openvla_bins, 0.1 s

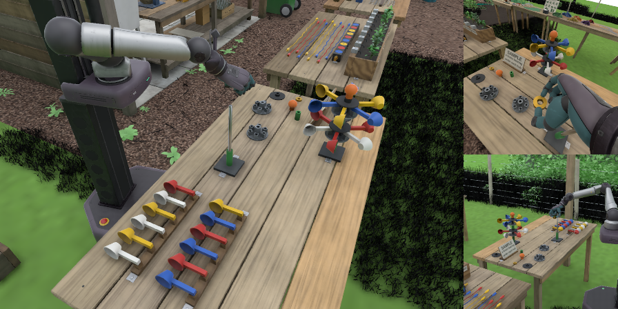R 29 -233 1107, 7 36 93, 98 13 -13, 16, tips 17 24 107, 17 64 108, 6 45 64, -10 42 58, -22 41 52. Base. Camera 827, 2 -75 -66

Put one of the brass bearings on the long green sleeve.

123 138 113 128 133 133 32 128 128 128 128 128 128 128 128 128 128 128 128 128 128 128 128 128 128
